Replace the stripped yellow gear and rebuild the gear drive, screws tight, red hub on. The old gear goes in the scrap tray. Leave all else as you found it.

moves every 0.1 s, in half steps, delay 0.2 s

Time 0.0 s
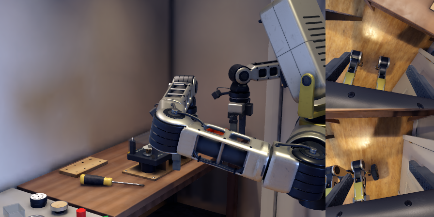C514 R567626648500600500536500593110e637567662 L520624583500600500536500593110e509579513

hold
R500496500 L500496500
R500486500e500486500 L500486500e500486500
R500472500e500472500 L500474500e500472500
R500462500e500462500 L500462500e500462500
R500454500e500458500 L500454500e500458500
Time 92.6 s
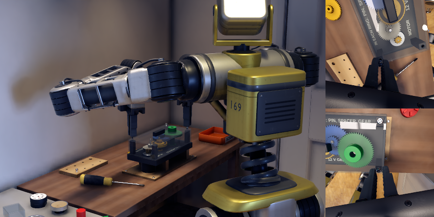C514 R526620675499600501534500594013e599562679 L479619642500600501539501408008e439576583

R532480605500574500500 L446510500498592501500
R534480613500576500500 L442526499500600500500
R536482613500576500500 L440536499500604500500
R536482611500576500500 L440540499501606502500
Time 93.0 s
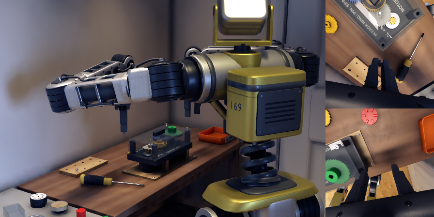C514 R533615696500600500575500566046e603560679 L469619642500600500482500402008e437574578

R533482609500574500500 L440542499500606500500
R531482599502568499500 L440542499500606500500
R527486586502558499500 L440540499502608499500
R518490561502540499500 L440540499502608499500
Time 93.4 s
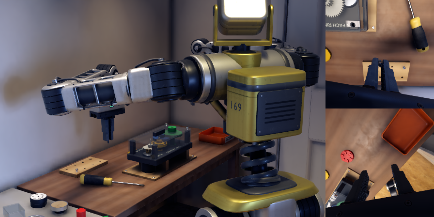C514 R541611720500600499599500514046e599558679 L456628642500600499417500444008e436575573

R510494537502524499500 L442540499500604500500
R502498516502510499500 L452538500501588502500
R499500504 L465536501502568501500
L481538499500540500500
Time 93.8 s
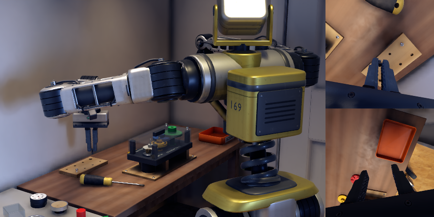C514 R545609732500600500599500486046e593557678 L443637642500600499402501519008e435577571

R500500500500500500500 L491534498
L498520501
hold
hold
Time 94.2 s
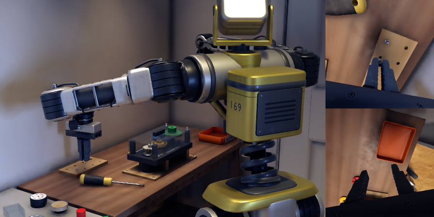C514 R545609732500600500599500486046e593557678 L439644642500600499409500542008e436579571

hold
L500502500
L501508502
L501512502
L500512500
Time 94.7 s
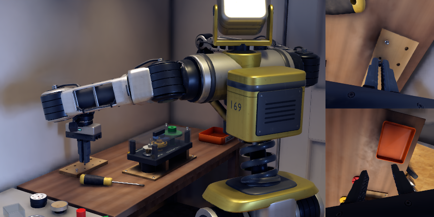C514 R545609732500600500599500486046e593557678 L439645642500600500409500542008e436579571

L500510500
L500510500
L500512500
L500508500
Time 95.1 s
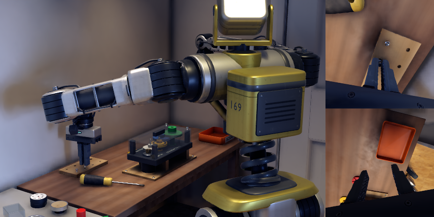C514 R545609732500600500599500486046e593557678 L439647642500600500409500542008e436580572

hold
L500500500
hold
L500500500500500500510
L500500500500500500508
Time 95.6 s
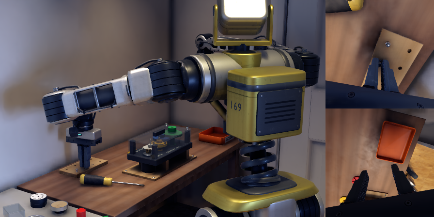C514 R545609732500600500599500486046e593557678 L439649642500600500409500542008e437580572

hold
hold
hold
hold
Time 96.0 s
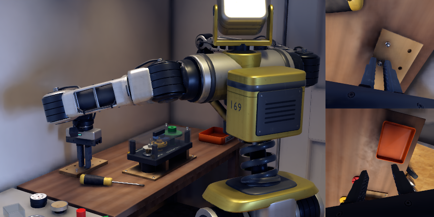C514 R545609732500600500599500486046e593557678 L439649642500600500409500542016e437580572

L500498500
L502484501e496486501
L507470504500502500500
L515468510500516500500
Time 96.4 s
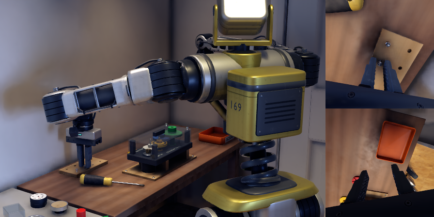C514 R545609732500600500599500486046e593557678 L439647643500600500409500542016e436579572

L525474516500536500500
L545472529500558500500
L565464541500578500500
L580458551500594500500
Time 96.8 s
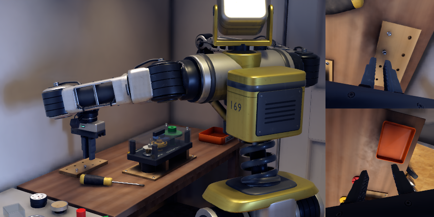C514 R545609732500600500599500486046e593557678 L445641646500600500424500564016e437577576

L588456557500604500500
L590454559500608500500
L590452557500608500500
L592452556500608500500
